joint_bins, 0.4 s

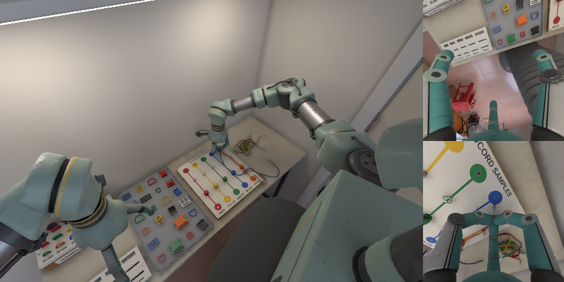R joints 87 50 -111 85 -112 77 -90, 526 -356 813, 0 0 -100, 23 -97 0, 0, tips 0 -8 134, 6 5 134, -6 4 133. L joints 111 42 -93 120 -108 111 -48, 405 171 1070, 0 0 -100, 0 -100 0, 142, tips 0 82 147, 71 -41 147, -71 -41 147. Torso joints 366. Base. Camera 159 149 1537, 43 -54 -73, -78 -62 -1

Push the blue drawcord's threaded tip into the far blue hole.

129 126 128 125 129 129 126 1 128 128 128 128 128 128 128 128 128 128 128 128 128 128 128 128 255 128 128 128 128 128 128 128 128 128 128 128 128 128
